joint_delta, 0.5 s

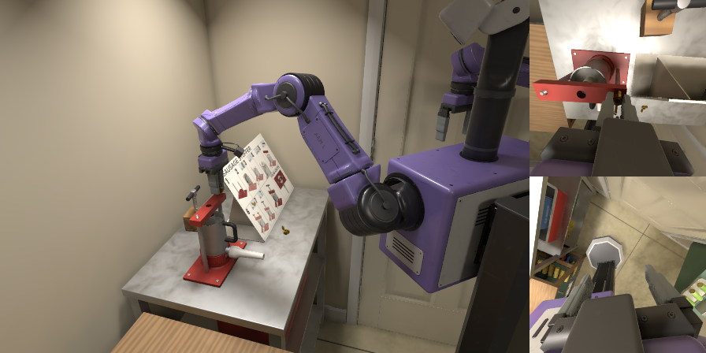R joints 155 66 68 129 1 -130 111, 301 -220 378, 0 0 -100, 0 -100 0, 94. L joints 141 9 -28 77 33 -76 33, 537 474 242, 0 0 -100, 70 -71 0, 17. Torso joints 786. Base. Camera -395 618 722, 86 -28 -43, -34 -94 -6

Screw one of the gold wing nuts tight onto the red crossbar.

L500501499498500498500525 B500500500
